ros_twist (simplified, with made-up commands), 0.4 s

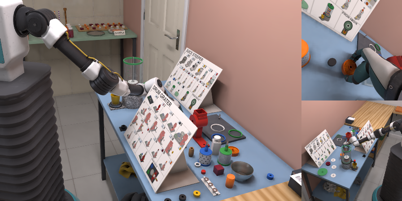R 309 -705 27, 1 0 -100, 34 -94 0, 51, tips 15 12 124, 24 78 125, 6 78 125, -10 40 61, -21 40 55. Base. Camera -1086 -775 822, 89 12 -45, 15 -99 4

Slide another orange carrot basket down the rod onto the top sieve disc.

twist: {linear: {x: 0.076, y: 0.054, z: 0.177}, angular: {x: -0.01, y: 0.00, z: 0.26}}
gripper: {position: 0.036}
thumb: {thumb_x: 0.000, thumb_y: 0.003, thumb_z: -0.001}
index: {index_x: 0.000, index_y: 0.000, index_z: 0.000}
middle: {middle_x: 0.000, middle_y: 0.000, middle_z: 0.000}
ring: {ring_x: 0.000, ring_y: 0.002, ring_z: -0.008}
little: {little_x: -0.002, little_y: 0.001, little_z: -0.007}
cmd_vel: {linear: {x: 0.000, y: 0.000}, angular: {z: 0.000}}
